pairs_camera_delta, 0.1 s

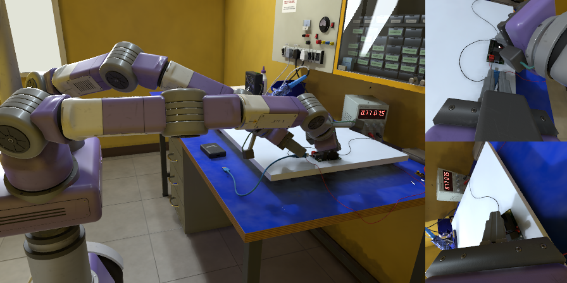R 350 15 909, 56 37 74, -2 90 -44, 0. L 238 24 883, 77 49 40, 26 33 -91, 12. Camera 419, 0 -94 -35

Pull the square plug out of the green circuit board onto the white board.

R: position x=+2 y=+1 z=+0 rotation rx=-1.5 ry=-0.6 rz=+1.1 grip=+1 | L: position x=-16 y=+7 z=-8 rotation rx=+0.0 ry=-0.1 rz=+0.3 grip=-12
